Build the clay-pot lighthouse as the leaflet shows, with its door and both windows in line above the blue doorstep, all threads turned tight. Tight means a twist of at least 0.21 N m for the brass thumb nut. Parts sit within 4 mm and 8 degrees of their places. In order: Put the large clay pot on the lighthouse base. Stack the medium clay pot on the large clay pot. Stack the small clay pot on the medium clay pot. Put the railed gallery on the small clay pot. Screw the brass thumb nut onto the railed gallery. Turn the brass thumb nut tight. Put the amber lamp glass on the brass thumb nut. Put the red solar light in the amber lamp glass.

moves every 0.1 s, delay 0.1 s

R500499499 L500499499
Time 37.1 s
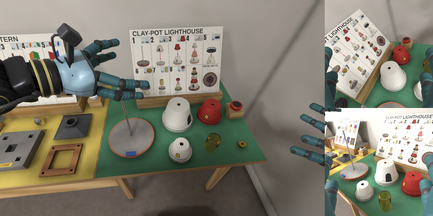C548 R582571300426507567568509573112t519434631i519566631m481566631r481434631e584616218 L481550326572529563555531422112t519566631i519434631m481434631r481566631e391587268

B503503499
B510512495
R498500500 B520523490
B529533485
B535540482
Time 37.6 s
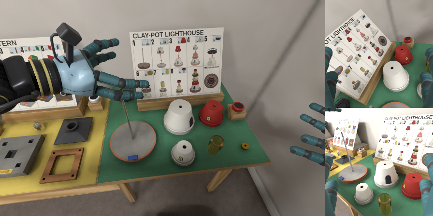C547 R581571300426507567568509573112t519434631i519566631m481566631r481434631e583616219 L480549326572529563555531423112t519566631i519434631m481434631r481566631e390587269

L497502502 B537544481
B537543482
B533539483
B527532486
B519522490
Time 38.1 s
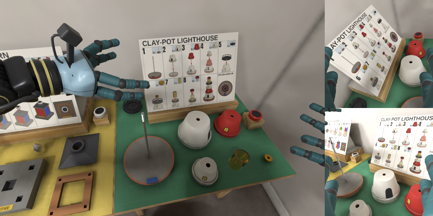C548 R582571299426507567568509573112t519434631i519566631m481566631r481434631e585616217 L481550326572529563555531422112t519566631i519434631m481434631r481566631e392587267

B509510495
hold
hold
hold
hold
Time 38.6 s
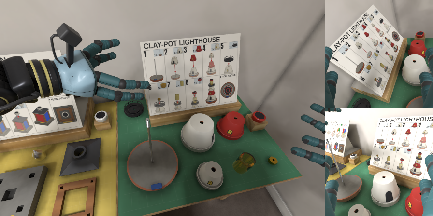C548 R582571300426507567568510573112t519434631i519566631m481566631r481434631e583616219 L480550326572529563555531422112t519566631i519434631m481434631r481566631e390587269

hold
hold
hold
L511499500499501500500
L523500504498502500500
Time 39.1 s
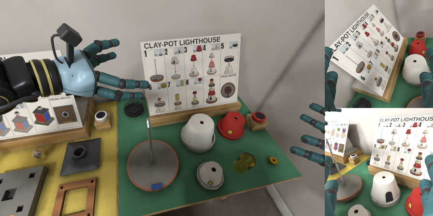C548 R582571300426507567568509573112t519434631i519566631m481566631r481434631e584616219 L481550326572529562555531422112t519566631i519434631m481434631r481566631e392587269

L542500509495504501500
L557503512493506501500
L566514513492508502500
L568528513491510503500e549505534
L563544511490511503500e544513521
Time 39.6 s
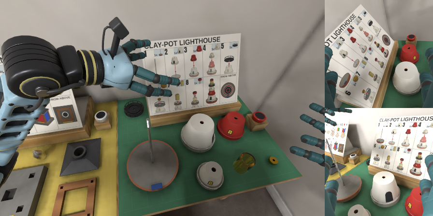C548 R582571300426507567568510573112t519434631i519566631m481566631r481434631e584616218 L503554331577537553547524415112t519566631i519434631m481434631r481566631e407586286

L556555510489511503500e537518510
L549564509488511502500e531520503
L544568509488511502500e527520499
L540572508488510503500e525520497
L536573507489509503500e525518496
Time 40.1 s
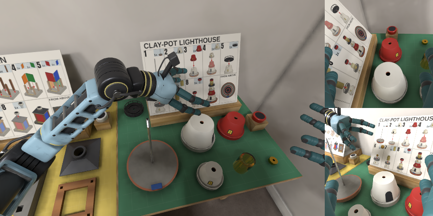C548 R582571300426507567568510573112t519434631i519566631m481566631r481434631e584616218 L524580335582547533532510406112t519566631i519434631m481434631r481566631e421593288

L531572506490508503500e523517495
L526568504492507502500e521515494
L517556502494505501500e515513493
L509543501497503501500
L504526500
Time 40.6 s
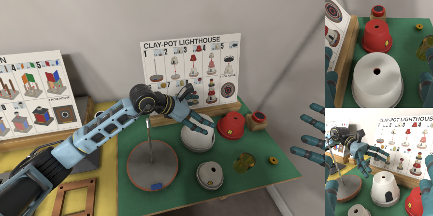C548 R582571300426507567568510573112t519434631i519566631m481566631r481434631e583616218 L535606337583553519523500403112t519566631i519434631m481434631r481566631e428599286

hold
hold
hold
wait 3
L498499498
L498498498
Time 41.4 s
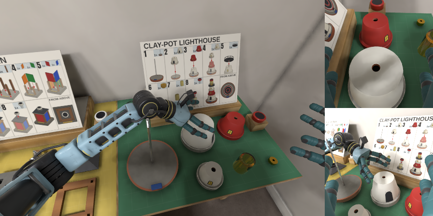C548 R582571300426507567568510573112t519434631i519566631m481566631r481434631e583616218 L535609337583553519523500403112t519566631i519434631m481434631r481566631e428600285

hold
hold
hold
L501507500
L502516501
L504525502
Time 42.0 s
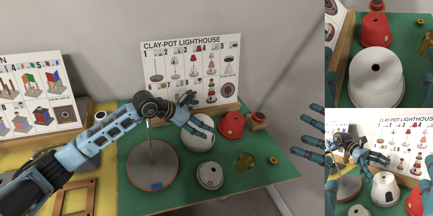C548 R582571300426507567568510573112t519434631i519566631m481566631r481434631e583616218 L535610337582553519523500403112t519566631i519434631m481434631r481566631e429600285

L505529503
L505528503
L505525503
L503520502
L502515500
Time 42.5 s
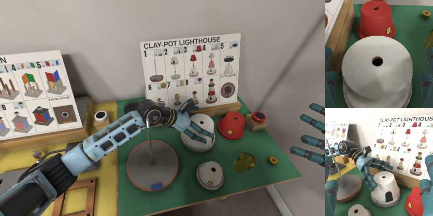C548 R582571300426507567568510573112t519434631i519566631m481566631r481434631e583616218 L538621339583553519522500403112t519566631i519434631m481434631r481566631e431603283

L501508499
hold
L500501499
hold
hold
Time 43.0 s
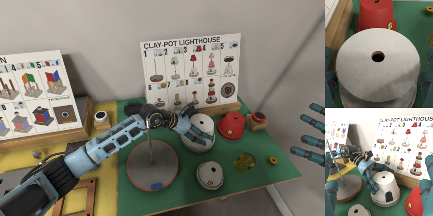C548 R582571300426507567568510573112t519434631i519566631m481566631r481434631e583616218 L538625339583553519523500403112t519566631i519434631m481434631r481566631e432603283

hold
Lt500488500i500512500m500512500r500488500
L499499499500501499500
Lt500489500i500511500m500511500r500489500
L499499499500502500500t500490499i500510499m500498500r500502500
L499498499500502500500t500496501i500506502m500511503r500490503
L499498499500502500500t500486502i500524502m500530504r500471503
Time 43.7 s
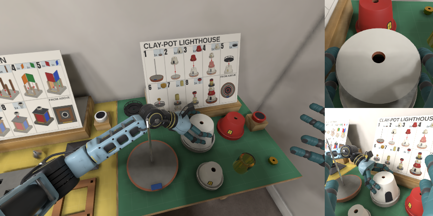C548 R582571300426507567568510573112t519434631i519566631m481566631r481434631e583616218 L538625339583553518521500402091t519553631i519445631m481438630r481561630e432603283

L499499500500502500500t500475501i500541499m500549500r500453499
L499498500t500471499i500545496m500552497r500449497
L499490499m500551497
L498478499
L495458497500502499500
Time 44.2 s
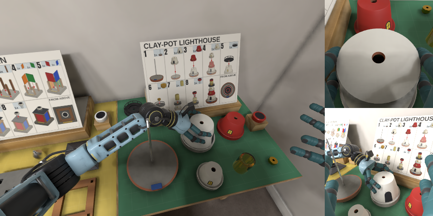C548 R582571300426507567568510573112t519434631i519566631m481566631r481434631e583616218 L538623339583553516519500402088t519551632i519447632m481440631r481558631e432602284

L491442495500505499500e494484513
L486430492500508499500e493479516
L483425490500511500500e492475518
L480423488500513500500
L478423487501515500500
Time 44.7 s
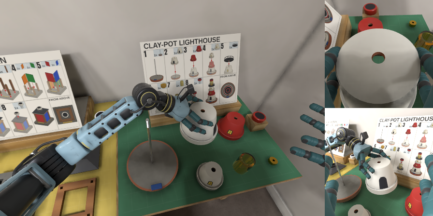C548 R582571299426507567568510573112t519434631i519566631m481566631r481434631e583616218 L534599337584553509510500401088t519551631i519447632m481440631r481558631e428594290

L477422486501516499500
L476423486500517499500
L474424484500518499500
L471425482500518500500
L466429479500519500500
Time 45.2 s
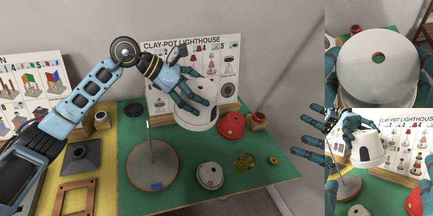C548 R582571299426507567568510573112t519434631i519566631m481566631r481434631e583616218 L524568331584553489488500401088t519551631i519447632m481440631r481558631e427579298

L461434475501519499500
L454447470500518499500
L448461466500518499500e486490499
L443480464500517500500
L443496463500516500500
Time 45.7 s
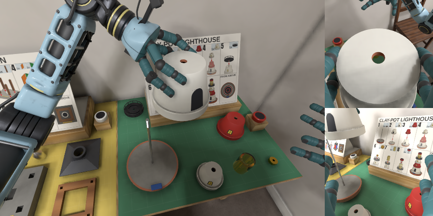C548 R582571299426507567568510573112t519434631i519566631m481566631r481434631e583616218 L507546319579553469463500407088t519551631i519447632m481440631r481558631e422571299

L453513469500514500500
L465526477500513500500e473515484
L480541487500512500500e479519484
L491550494500511500500e487522485
L497552498500510500500e495524487
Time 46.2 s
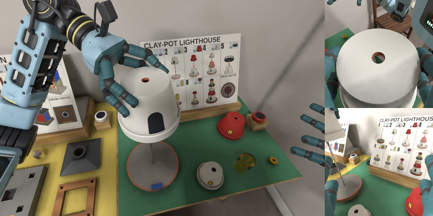C548 R582571300426507567568510573112t519434631i519566631m481566631r481434631e584616218 L491555309572553455447501415088t519551631i519447632m481440631r481558631e413579293

L499547499500508500500
L499538498
L499530498
L499519498
hold
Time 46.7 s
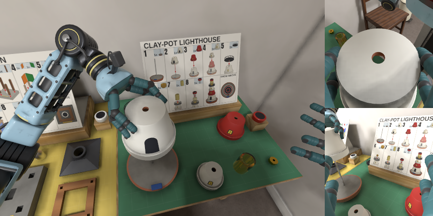C548 R582571299426507567568510573112t519434631i519566631m481566631r481434631e584616218 L491573309568552449440501420088t519551631i519447632m481440631r481558631e412586288

hold
hold
hold
R499505506499500498500t500505500i500495500m500495500r500505500 L500501499500500501500
R499511516498499496500 L501505498500500502500
R499521530495498492500t500505500 L501509498
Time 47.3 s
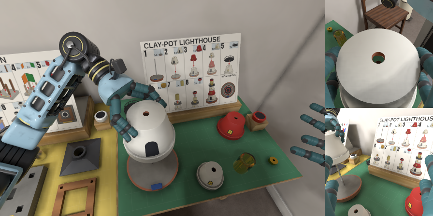C548 R582572301426508567568509573111t519437631i519564631m481564631r481436631e585616219 L491575309568553449440500420088t519551631i519447632m481440631r481558631e412587288

R500530542493497488500t500504500i500496500m500496500r500504500 L500513498
R500536551491496483500t500504500i500496500m500496500r500504500 L499522499
R499540556489496480500t500503501i500495501m500495501r500505501 L499531499
R499541559488496479500t500512502i500482503m500482503r500519503 L499542499
R499542559488495478500t500504500i500495501m500495501r500506501 L499550499
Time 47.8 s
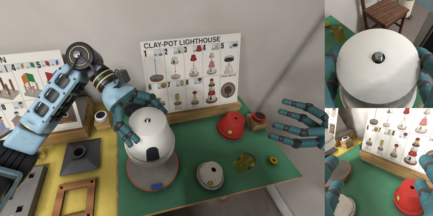C548 R582586320426530560564505577098t519443632i519557632m481557632r481443632e599610229 L491584309567554449440500420088t519551631i519447632m481440631r481558631e411591284

R499543558488495479500t500510501i500484502m500484502r500516502 L499556499
R499545555489495479500t500494499i500508498m500508498r500492498 L498557499500499501500i500545496m500550498r500451497
R500547547490496481500t500494499 L498552498
R501547536492497484500 L498545498
R501540522495499489500i500505498m500505498r500494498 L498534498
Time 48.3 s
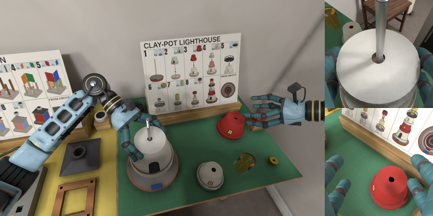C548 R581605342433558546558501582092t519445632i519553632m481553632r481447632e610600247 L491606308567554449440499420088t519551631i519447632m481440631r481558631e409598277

R501532511 L499524498501500500500
R500519504 L499515498
L499511499
hold
hold
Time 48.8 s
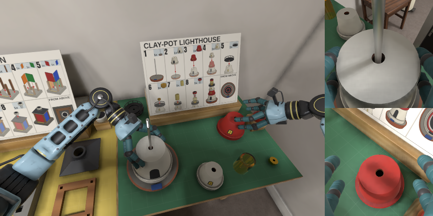C548 R582616347437564544557500582097t519444631i519556631m481556631r481443631e610600249 L491616308567554450440500420088t519551631i519447632m481440631r481558631e410600275

hold
L499499499
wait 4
R499499498
R499498498
hold
hold
R499499499
hold
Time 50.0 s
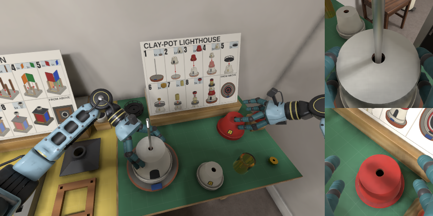C548 R581615347437564544558500582097t519444631i519556631m481556631r481443631e610600249 L491616308567554450440500420088t519551631i519447632m481440631r481558631e410600275

hold
R497510500 L499500499500499500500t500486501i500523501m500525503r500475502
R496521502 Lt500499500i500499500m500501500r500501500
R494530503499499500500 L499500499500498500500t500502500i500498500m500498500r500502500
R494531504 L498499500t500504500i500496500m500496500r500504500
R495527503 L493494504t500512500i500490500m500495500r500506500
R496521502 L485488510t500511500i500489499
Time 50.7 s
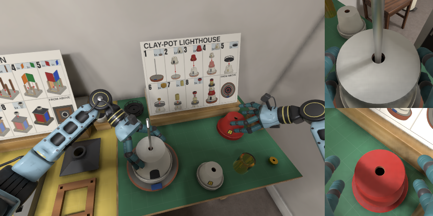C548 R580625348437564543557501582097t519443631i519556631m481556631r481443631e607603249 L491616309568554451442500419096t519555631i519443632m481437631r481562631e409600275

R497513500 L472479519t500509499i500492499m500498500r500503500
L460472527500499502500t500503500
L451465531498492509500
L445461530497483518500
L444458525495474525500
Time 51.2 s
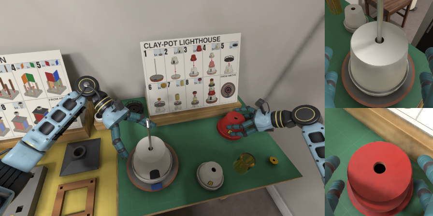C548 R579630349437565543557501582097t519444631i519556631m481556631r481443631e606604249 L477606318568557454446496416112t519566631i519434631m481434631r481566631e404592278

L446457520495467528500
L449457516496463528500e465455493
L451458513497460527500e467456489
L453460511498458524500e471459487
L454461510499456522500
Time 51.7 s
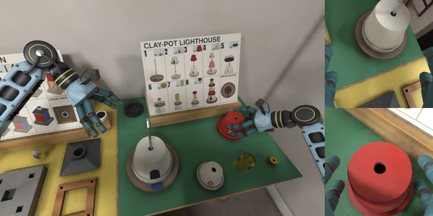C548 R579630349437565543557501582097t519444631i519556631m481556631r481443631e606604249 L455589327557580481498479402112t519566631i519434631m481434631r481566631e390575275

L456461511501455519500
L457460512503454516500
L459460514504454513500
L462460517506455511500
L473464521506460508500
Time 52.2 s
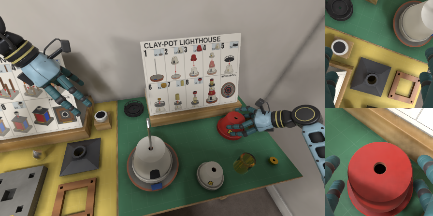C548 R579629349437565543557501582097t519444631i519556631m481556631r481443631e606604249 L437573334536592514562488423112t519566631i519434631m481434631r481566631e384563270

L487470525507466505500e505482511
L507480529508470504500e510485517
L523489531508472503500
L530496528507479502500
L528499522
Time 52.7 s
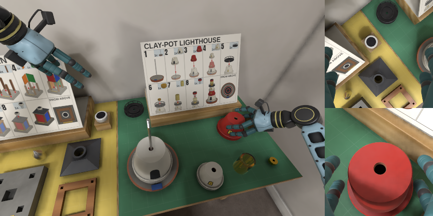C548 R579630349437565543557501582097t519444631i519556631m481556631r481443631e606604249 L435565346517592536592499460112t519566631i519434631m481434631r481566631e388558278

L519500513503495500500
L510500506
hold
L501500499500500500500
L500500499
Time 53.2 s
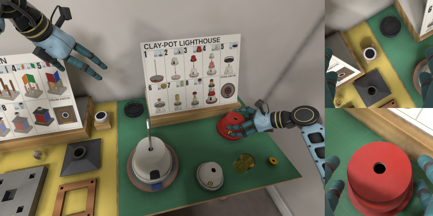C548 R579630349437565543557501582097t519444631i519556631m481556631r481443631e606604249 L441565350514590540594500467112t519566631i519434631m481434631r481566631e391558282

hold
hold
Rt500511500i500488500m500488500r500512500
R500499500501499500500
Rt500511500i500488500m500488500r500512500
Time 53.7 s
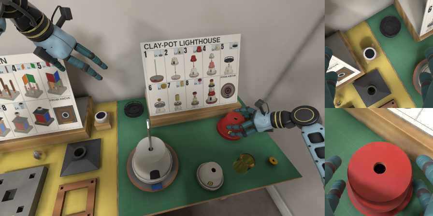C548 R579630349437565543557500582082t519451632i519549631m481550631r481451631e606604249 L441565351514591540594500467112t519566631i519434631m481434631r481566631e392558282

R500499499500498500500t500510500i500488500m500501500r500512500
R499499499t500500499i500499500m500498500r500502500
R500499499500498500500t500506500i500489500m500484501r500514501
Rt500516498i500472496m500465496r500530497
R500497499500498500500t500527496i500457489m500452490r500546490
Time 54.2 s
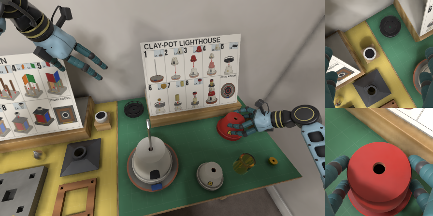C548 R579630349436564542555500584068t519458631i519542631m481548631r481453631e606604250 L441565350514591540594500467112t519566631i519434631m481434631r481566631e392558282

R499488499500499500500m500454490
R498474498
R492455496501499500500i500460490
R485439491500497500500
R476430487500494500500
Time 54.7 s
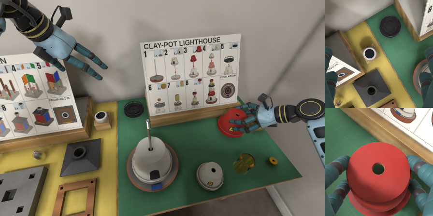C548 R577618348435565541553500585066t519458631i519541631m481547631r481454631e609601251 L441565350514591540594500467112t519566631i519434631m481434631r481566631e391558281

R469426484500492500500
R465425482500490500500
R463425481500489501500
R462426480500489501500
R461427480500489501500
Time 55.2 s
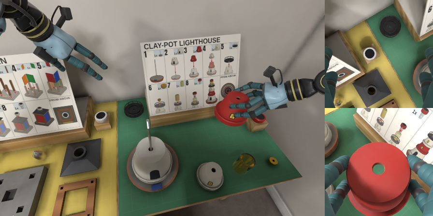C548 R563588341431565532542500591066t519458631i519540631m481546631r481454631e612593260 L441565350514591540594500467112t519566631i519434631m481434631r481566631e391558281

R458430478501488500500e495478541
R455433477501487501500
R449437475501487501500
R445442473500487501500
R439451469500487501500
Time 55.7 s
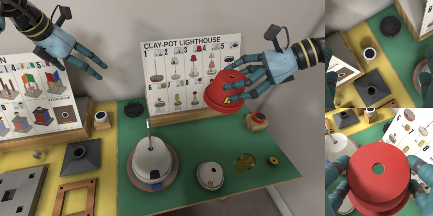C548 R544561332427565520526500597066t519458631i519540631m481546631r481454631e608583277 L441564350514591540594500467112t519566631i519434631m481434631r481566631e392558282

R434460467500486501500
R430471465500487501500
R427482464500487501500
R426491463501487501500
R427498463501488501500
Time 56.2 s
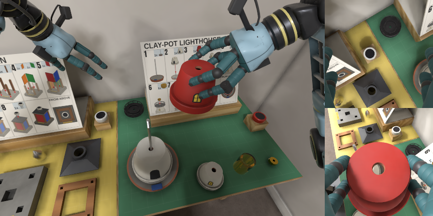C548 R516550318424565506508500600066t519458631i519540631m481546631r481454631e595576292 L441564350514591540594500467112t519566631i519434631m481434631r481566631e392558282

R434504466500489501500
R444511470500491501500
R462523479500492501500
R478535488500493501500e491525494
R491542494500494501500e501532486
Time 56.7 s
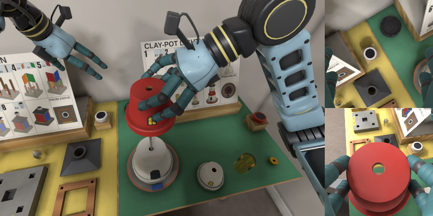C548 R495557308424565496495500600066t519458631i519540631m481546631r481454631e585579297 L441564350514591540594500467112t519566631i519434631m481434631r481566631e392558282

R498543497500495501500
R500538498
R501531499
R501520499
R501510499
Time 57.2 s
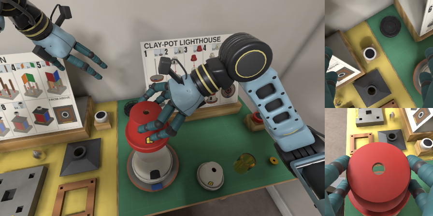C548 R494572308424564493491500600066t519458631i519540631m481546631r481454631e587589291 L441564350514591540594500467112t519566631i519434631m481434631r481566631e392558282

hold
hold
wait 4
R502499499
hold
hold
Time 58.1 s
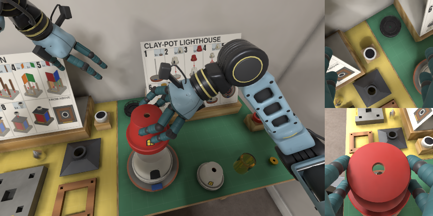C548 R494573308424565493491500600066t519458631i519540631m481546631r481454631e588589290 L441564350514591540594500467112t519566631i519434631m481434631r481566631e392558282

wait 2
R501501499
R501502499500500499500
R501504500
R501506500
R501510500
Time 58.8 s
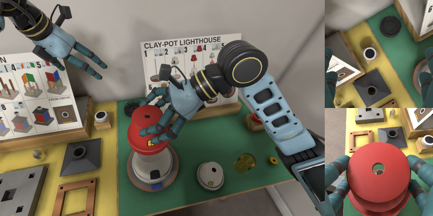C548 R494574308425565493491500600066t519458631i519540631m481546631r481454631e588590290 L441564350514591540594500467112t519566631i519434631m481434631r481566631e392558282

R501515499
R501526499
R501537498
R501542498
R501541498
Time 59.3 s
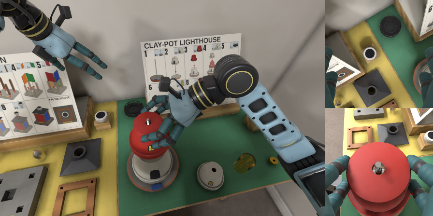C548 R494585308425565493491500600066t519458631i519540631m481546631r481454631e591595284 L441564350514591540594500467112t519566631i519434631m481434631r481566631e392558282

R501533499
R501524499500499499500
R501516499
R501511499
R501507499
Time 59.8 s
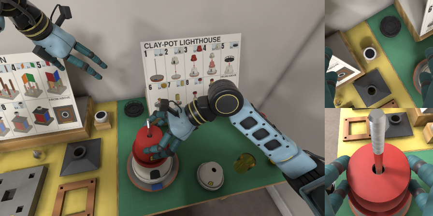C548 R494597308425566492490501600066t519458631i519540631m481546631r481454631e593599279 L441564350514591540594500467112t519566631i519434631m481434631r481566631e392558282

hold
hold
hold
Rt500513499i500479497m500476498r500524498 L501510503500503500500t500497501i500504502m500505502r500496502
R500500499500499500500t499500500i500499500m500499500r500501500 L502523508499507501500t500488503i500519505m500520505r500481505
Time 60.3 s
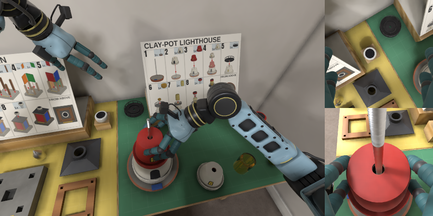C548 R494598308425566492490500599066t519458631i519541631m481547631r481454631e593599279 L441565351514591540594500466112t519565631i519434631m481434631r481565631e392558282

Rt500498500i500502500m500502500r500498500 L503542516498513502500t500496501i500505502m500505502r500495502
R502499499t500496500i500504500m500504500r500496500 L504557523498518503500t500488503i500520504m500520504r500481504
R508495500500499500500t500488500i500512500m500510500r500490500 L509568528497524503500t500503498i500495497m500494497r500505497
R517489501t500484500i500517500m500514500r500486500 L514571531497527503500t500496501i500507501m500507501r500494501
R530479502t500489500i500513500m500508500r500492500 L522571534498530502500t500506497i500490496m500490496r500510496
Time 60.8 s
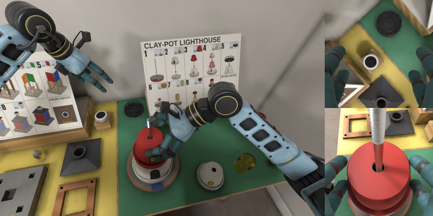C548 R496597308425566491489501599089t519447631i519551632m481556631r481444631e594598278 L444587360521593531582501442095t519557633i519446634m481446634r481554634e395566284

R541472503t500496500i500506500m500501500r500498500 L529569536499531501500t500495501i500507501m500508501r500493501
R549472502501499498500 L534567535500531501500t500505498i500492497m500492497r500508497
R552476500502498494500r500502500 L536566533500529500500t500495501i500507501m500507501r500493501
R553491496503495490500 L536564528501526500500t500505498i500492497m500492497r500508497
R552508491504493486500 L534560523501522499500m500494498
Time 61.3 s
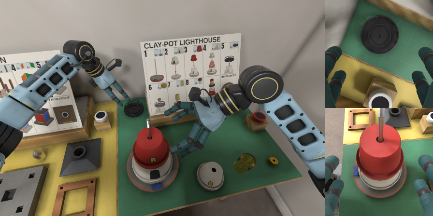C548 R515588309429570492487499599099t519442631i519558631m481557631r481443631e605591275 L457616374531594517550499414094t519556633i519446633m481447633r481554633e412573294

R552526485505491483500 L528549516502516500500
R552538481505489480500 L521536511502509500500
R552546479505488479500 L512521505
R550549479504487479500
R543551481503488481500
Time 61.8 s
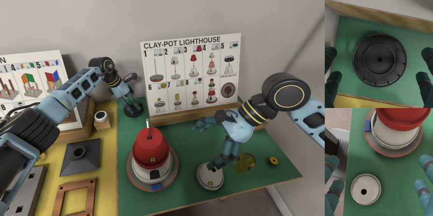C548 R537603302450586489472497596099t519442631i519558631m481557631r481443631e617584261 L465630379533593513537500407106t519561631i519439631m481440631r481561631e425575298

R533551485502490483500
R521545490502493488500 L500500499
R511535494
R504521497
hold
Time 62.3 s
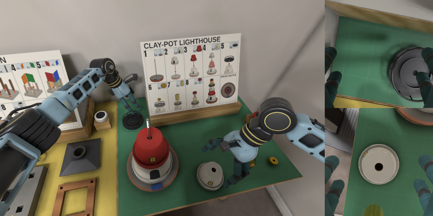C548 R546620299465593487463499593099t519442631i519558631m481557631r481443631e621581255 L465631380533593514538500407106t519561631i519439631m481440631r481561631e425575298

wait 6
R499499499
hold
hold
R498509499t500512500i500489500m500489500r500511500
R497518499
